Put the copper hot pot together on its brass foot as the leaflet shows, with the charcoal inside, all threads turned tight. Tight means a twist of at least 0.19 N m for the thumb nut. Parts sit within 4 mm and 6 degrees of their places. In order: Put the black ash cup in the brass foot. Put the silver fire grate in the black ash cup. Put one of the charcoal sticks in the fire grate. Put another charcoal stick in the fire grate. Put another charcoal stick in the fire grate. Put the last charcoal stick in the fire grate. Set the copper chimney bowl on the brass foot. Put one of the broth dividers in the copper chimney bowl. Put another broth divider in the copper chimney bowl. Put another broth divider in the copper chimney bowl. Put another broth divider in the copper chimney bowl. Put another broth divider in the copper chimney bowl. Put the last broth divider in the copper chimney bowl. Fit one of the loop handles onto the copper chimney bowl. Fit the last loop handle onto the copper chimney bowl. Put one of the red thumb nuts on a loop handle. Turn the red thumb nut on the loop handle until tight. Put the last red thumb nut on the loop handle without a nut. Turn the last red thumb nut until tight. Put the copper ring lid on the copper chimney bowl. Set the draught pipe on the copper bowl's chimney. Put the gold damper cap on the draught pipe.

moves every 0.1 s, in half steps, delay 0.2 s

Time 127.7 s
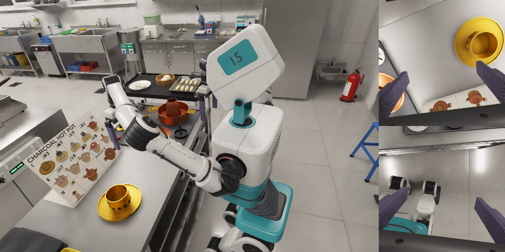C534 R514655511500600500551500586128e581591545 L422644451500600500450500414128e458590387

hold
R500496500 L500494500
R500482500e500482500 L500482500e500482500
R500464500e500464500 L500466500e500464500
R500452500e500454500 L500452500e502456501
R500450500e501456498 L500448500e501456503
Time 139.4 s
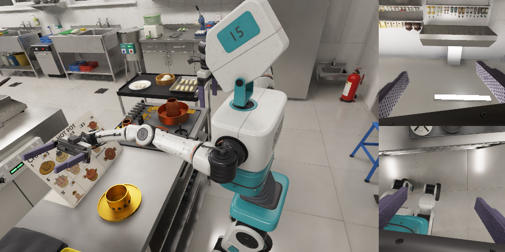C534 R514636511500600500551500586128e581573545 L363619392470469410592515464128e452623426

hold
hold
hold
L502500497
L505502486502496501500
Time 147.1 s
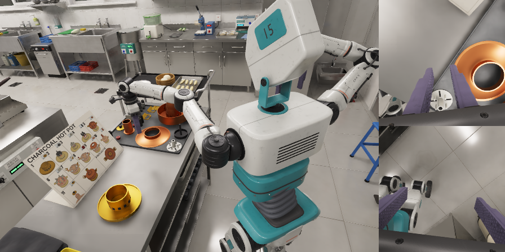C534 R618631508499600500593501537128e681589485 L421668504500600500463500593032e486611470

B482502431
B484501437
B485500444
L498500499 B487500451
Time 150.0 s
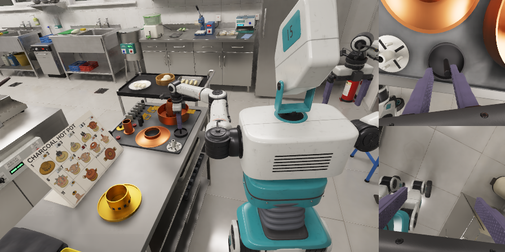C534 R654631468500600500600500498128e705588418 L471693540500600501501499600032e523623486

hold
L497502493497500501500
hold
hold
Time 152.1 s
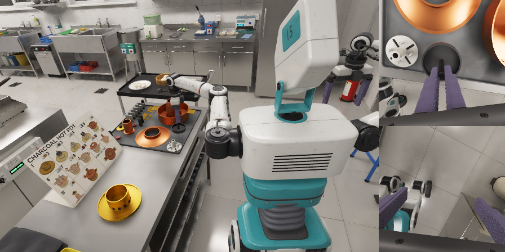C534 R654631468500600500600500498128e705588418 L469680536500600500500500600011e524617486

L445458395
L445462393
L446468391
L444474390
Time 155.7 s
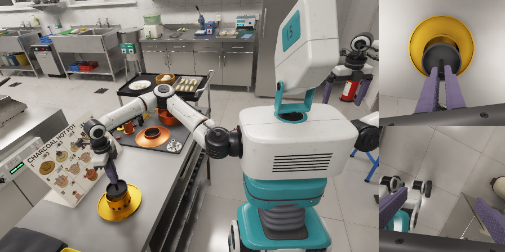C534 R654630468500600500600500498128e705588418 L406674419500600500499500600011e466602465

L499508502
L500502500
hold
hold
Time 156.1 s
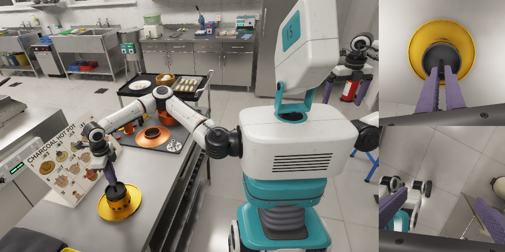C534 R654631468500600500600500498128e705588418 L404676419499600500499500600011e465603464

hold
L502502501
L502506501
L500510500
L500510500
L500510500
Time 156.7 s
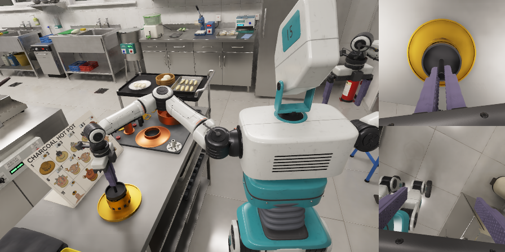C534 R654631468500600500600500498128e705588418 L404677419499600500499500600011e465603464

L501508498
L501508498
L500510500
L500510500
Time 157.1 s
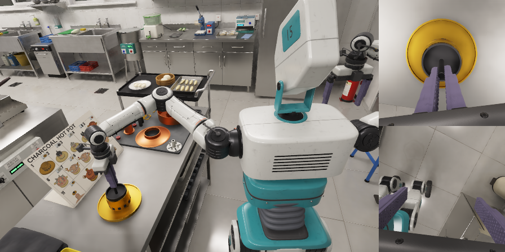C534 R654631468500600500600500498128e705588418 L404680419499600500499500600011e464604464

L500508500
L500508500
L500508500
L502510501
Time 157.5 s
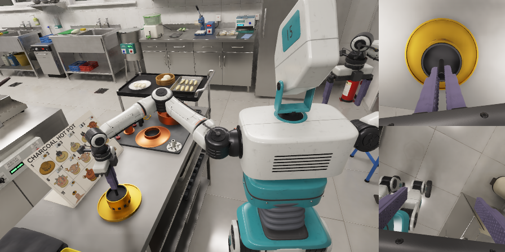C534 R654631468500600500600500498128e705588418 L404682419499600500499500600011e464605464

L502510501
L500508500
L501508498
L500510500
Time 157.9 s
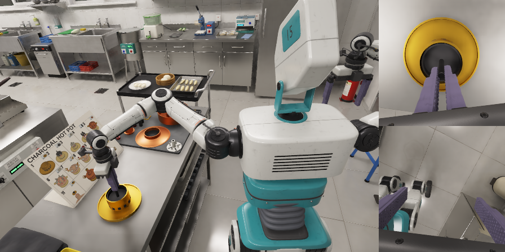C534 R654631468500600500600500498128e705588418 L404685419499600500499500600011e464606464

L500510500
L500508500
L500508500
L500508500
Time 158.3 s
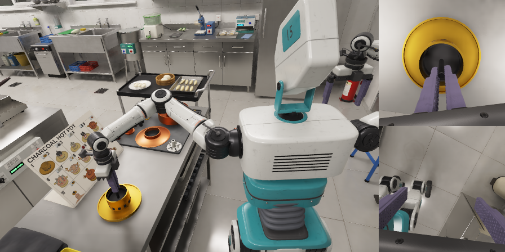C534 R654631468500600500600500498128e705588418 L404688419499600500499500600011e463607464

L500508500
L500510500
L500510500
L500508500
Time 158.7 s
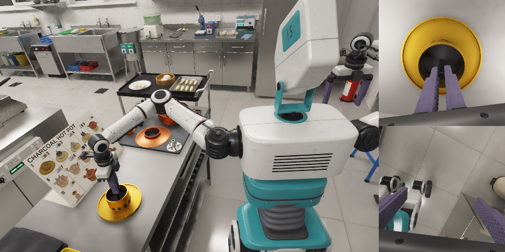C534 R654631468500600500600500498128e705588418 L404690419499600500499500600011e463607464

L500508500
L500510500
L500506500
L503502499
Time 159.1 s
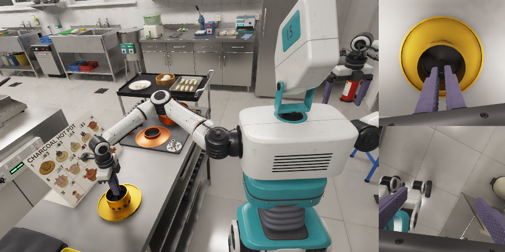C534 R654631468500600500600500498128e705588418 L404692419499600500499500600011e463608464

hold
hold
L500502500
L500498500
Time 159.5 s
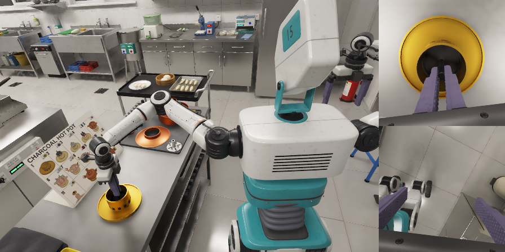C534 R654631468500600500600500498128e705588418 L404693419499600500499500600011e462608464

hold
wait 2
L500500500500500500511
hold
hold
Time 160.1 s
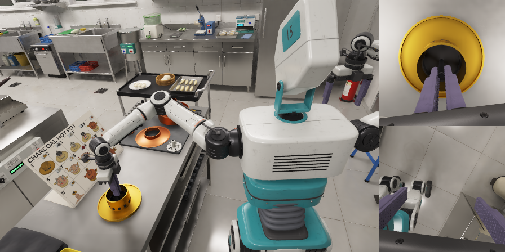C534 R654631468500600500600500498128e705588418 L404693419499600500499500600011e462608464

hold
hold
hold
L500484500
L502464501500500500514
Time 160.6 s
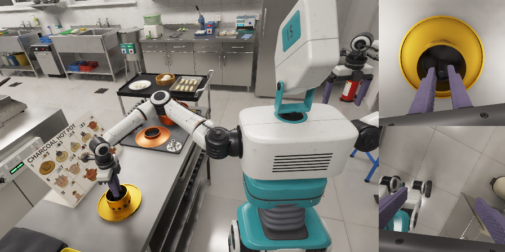C534 R654631468500600500600500498128e705588418 L404693419499600500499500600022e462608464

L504444508
L511434519
L531448547500496500500
L550472580500492500500
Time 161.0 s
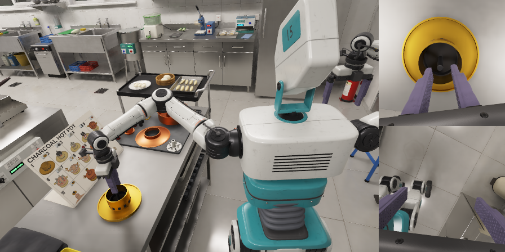C534 R654631468500600500600500498128e705588418 L405686419499600500499500600034e464606465

L562490597498492499500
L567498605499492497500
L567500605499492497500
L568500606501492498500
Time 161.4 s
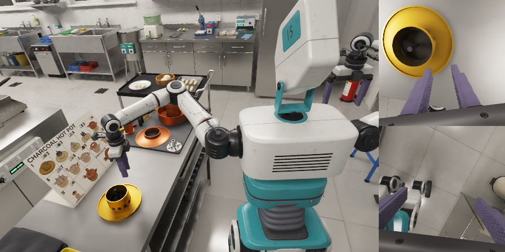C534 R654631468500600500600500498128e705588418 L416678438499600500494500600036e478603474

L568502606501492498500
L568502606501492498500
L567500605501492498500
L567500605501492498500
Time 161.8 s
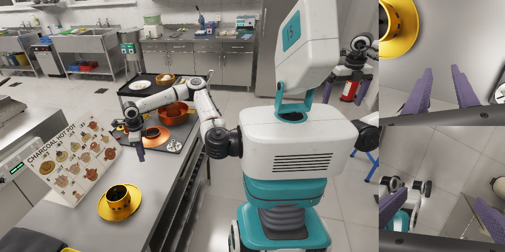C534 R654631468500600500600500498128e705588418 L429678458499600500489500599036e500605483

L568500606501492498500
L567502605500492500500
L565512604500492500500
L564526601501492498500
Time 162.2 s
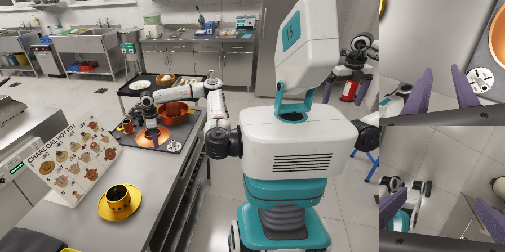C534 R654631468500600500600500498128e705588418 L445679484500600499482500598036e518607485

L556540589501492498500
L544546571503494499500
L531538550503496499500
L519524532
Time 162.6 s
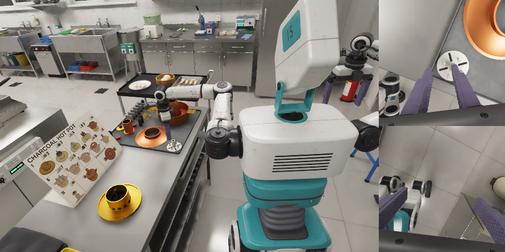C534 R654631468500600500600500498128e705588418 L457685505500600499476501597036e529613484

L509512516
hold
hold
L500500500
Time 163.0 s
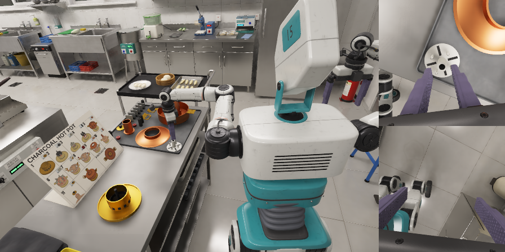C534 R654631468500600500600500498128e705588418 L461690511500600500475500597036e531616484

L500502500
L500514500
L498528499
L498538499
L498540499
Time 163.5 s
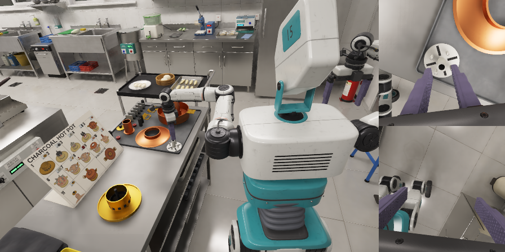C534 R654631468500600500600500498128e705588418 L461691511500600500475500597036e531617484

L500534500
L500526500
L500514500
hold
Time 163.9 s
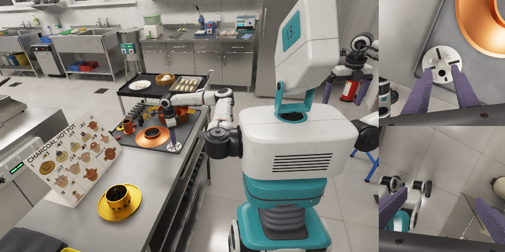C534 R654631468500600500600500498128e705588418 L461699511500600500475500597036e531621485

hold
L500500500500500500464
hold
hold
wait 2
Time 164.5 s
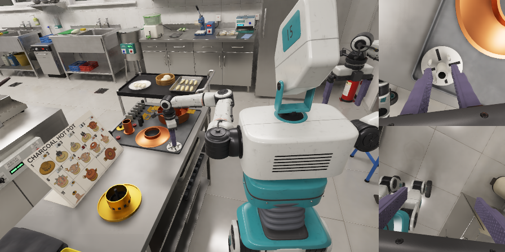C534 R654631468500600500600500498128e705588418 L461701511500600500475500597036e531622485

hold
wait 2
L500482500
L500460500
L499436502
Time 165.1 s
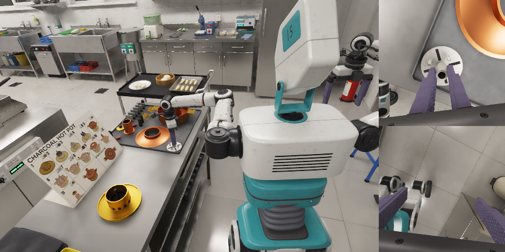C534 R654631468500600500600500498128e705588418 L461701511500600500475500597020e531622485

L500420500
L500412500
L498414496
L487430477500498500500
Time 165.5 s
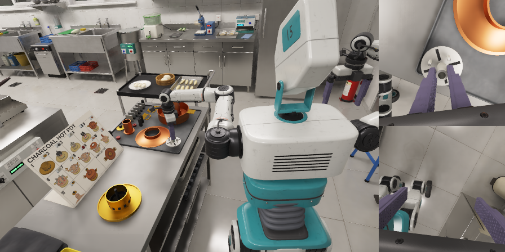C534 R654631468500600500600500498128e705588418 L461689511500600500475500597020e531616484

L470448451
L453474423500496500500
L441490402500494500500e462480503
L436500394498494499500e449484504
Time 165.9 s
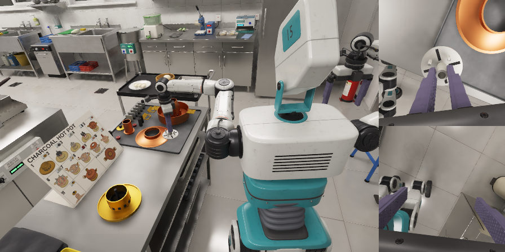C534 R654631468500600500600500498128e705588418 L458674505500600500474500597020e530608484

L436500391498494499500e440486503
L436500391499494502500e437488501
L436498391499494502500
L436498391
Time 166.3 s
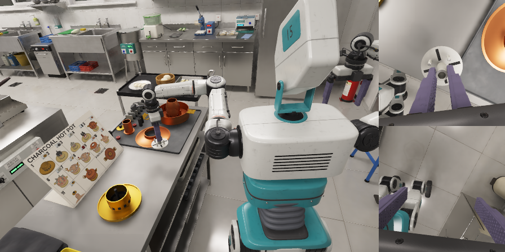C534 R654631468500600500600500498128e705588418 L445673483501600500470500595020e519605484

L435500393500496500500
L435500393499494502500
L437500393499494502500
L436500394499494502500
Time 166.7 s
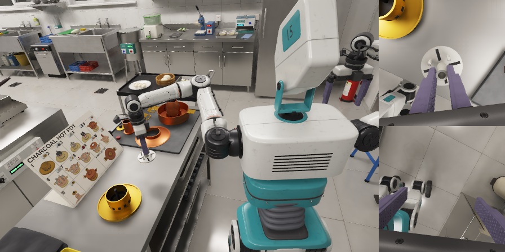C534 R654631468500600500600500498128e705588418 L433673462501600500467500594020e502602482

L436498394499494502500
L442498403500496500500
L451498419500496500500
L465500440499496502500
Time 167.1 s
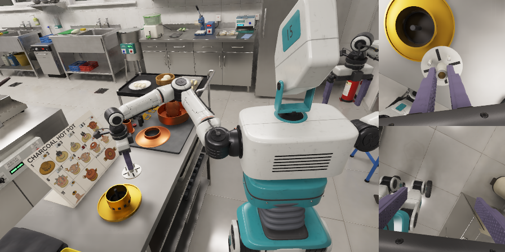C534 R654631468500600500600500498128e705588418 L417673436500600500462500593020e481600475

L478498461
L488498482
L496498495
hold
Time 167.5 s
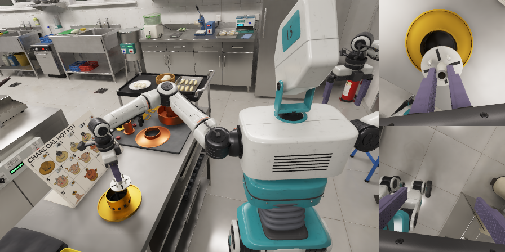C534 R654630468500600500600500498128e705588418 L410674422501600500460500592020e469600467

hold
L492500497
L483504493
L477506492
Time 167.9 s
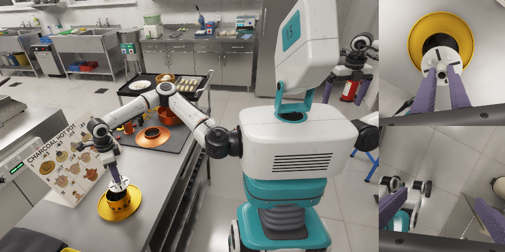C534 R654631468500600500600500498128e705588418 L408674421500600500460500592020e468600466

L475508490500498500500
L483510493
L492512497
L498508499
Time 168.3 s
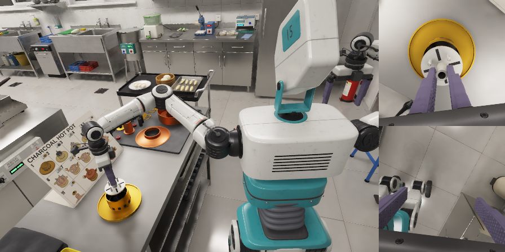C534 R654631468500600500600500498128e705588418 L404676419501600500459500591020e464601463

hold
L500498500
hold
L500498500
L500502500
L500508500
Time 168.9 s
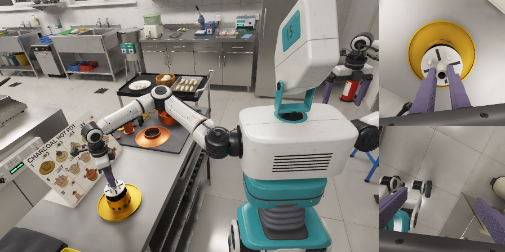C534 R654631468500600500600500498128e705588418 L403677419500600500459500591020e463602463

L500510500
L500508500
L500508500
L500510500
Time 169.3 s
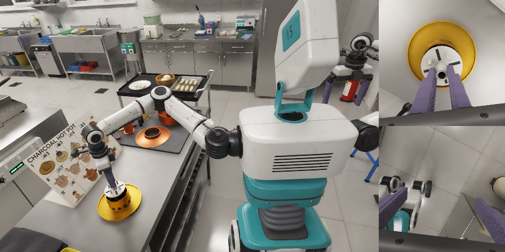C534 R654631468500600500600500498128e705588418 L403679419500600500459500591020e463603463

L500510500
L500508500
L500508500
L500510500
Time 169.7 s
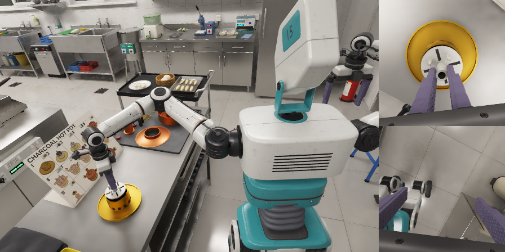C534 R654631468500600500600500498128e705588418 L403681419500600500459500591020e463603463

L500510500
L500508500
L500508500
L500510500
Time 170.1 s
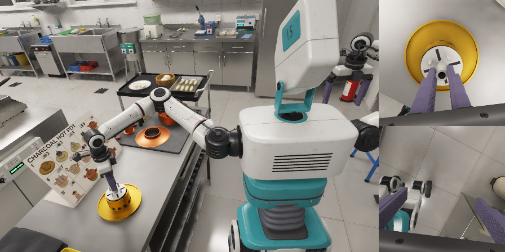C534 R654631468500600500600500498128e705588418 L403684419500600500459500591020e463604463

L500510500
L500508500
L500508500
L500510500
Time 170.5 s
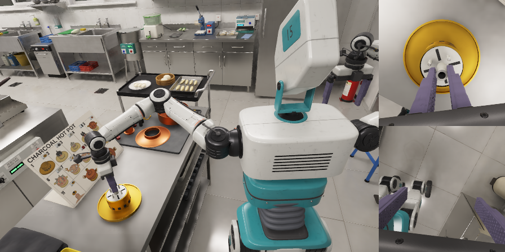C534 R654631468500600500600500498128e705588418 L403686419500600500459500591020e462605463

L500510500
L500510500
L500508500
L500508500
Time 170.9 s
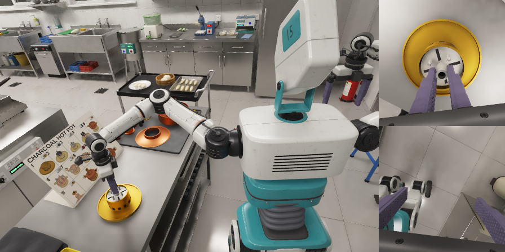C534 R654631468500600500600500498128e705588418 L403689419500600500459500591020e462606463

L500508500
L500510500
L502510501
L502510501
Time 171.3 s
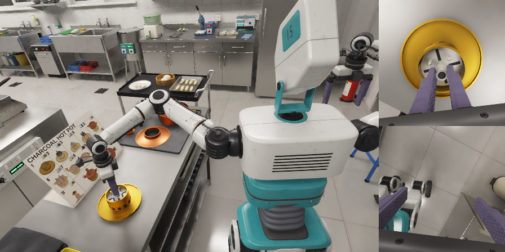C534 R654631468500600500600500498128e705588418 L403691419500600500459500591020e462607462

L500508500
L501508498
L500508500
hold
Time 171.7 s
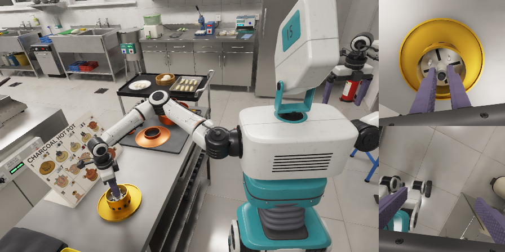C534 R654631468500600500600500498128e705588418 L403694419500600500459500591020e461607462

hold
hold
L500500500500500500511
hold
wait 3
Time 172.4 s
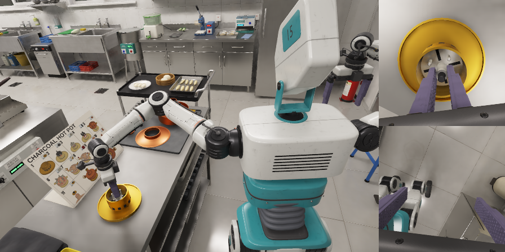C534 R654631468500600500600500498128e705588418 L403695419500600500459500591020e461608462

hold
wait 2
L500482500
L500460500
L499438504
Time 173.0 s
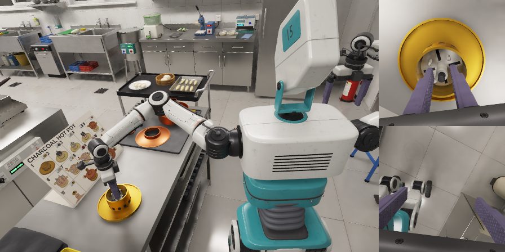C534 R654631468500600500600500498128e705588418 L403695419500600500459500591031e461608462

L498426513500496500505
L490438539500476500500
L481458567500454500500
L474474589500438500500
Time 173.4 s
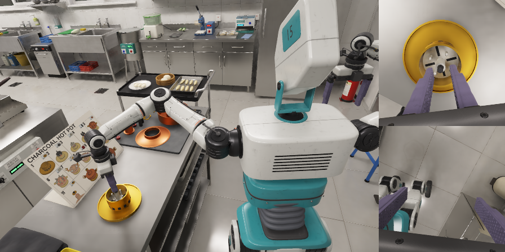C534 R654631468500600500600500498128e705588418 L403683420500600500458500591031e463604463

L470482605500432500500
L469486610501428498500
L468488611501426498500
L468488611502426501500
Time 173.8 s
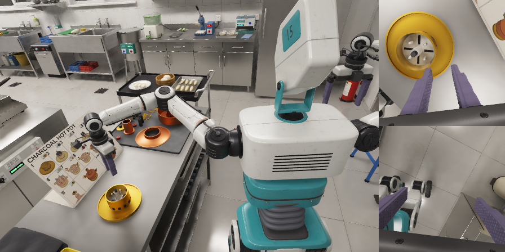C534 R654631468500600500600500498128e705588418 L397675438500600499425500566036e467605467

L471488608502428501500
L472488599502434501500
L473488586502442501500
L479492563502456501500
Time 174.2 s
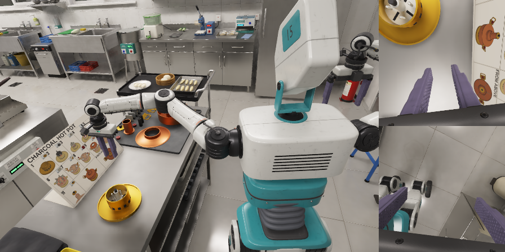C534 R654631468500600500600500498128e705588418 L390673462501600499401501517036e465608466

L486494542502472501500
L491496520503486502500
hold
hold
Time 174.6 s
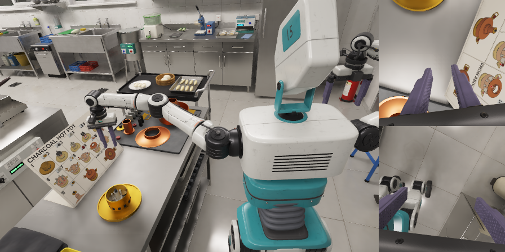C534 R654631468500600500600500498128e705588418 L386671476501600499401501486036e459610460

L500500500
hold
hold
hold
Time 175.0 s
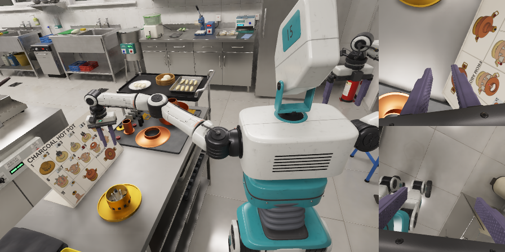C534 R654631468500600500600500498128e705588418 L386671477500600500402500482036e459610460

hold
L498502499
L497502501
hold
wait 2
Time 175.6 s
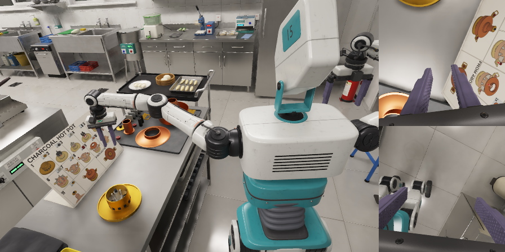C534 R654631468500600500600500498128e705588418 L385671478500600500402500482036e459610460

B502500500
B506500500
B513500499
B521500499
L501500503 B529500499
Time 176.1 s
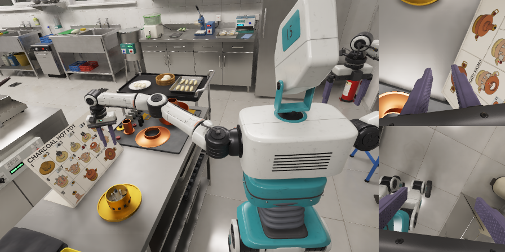C534 R654630470500600500600500498128e705588419 L385671479500600500402500482036e458610461

B536500499
B541500498
B547500498
B552500498
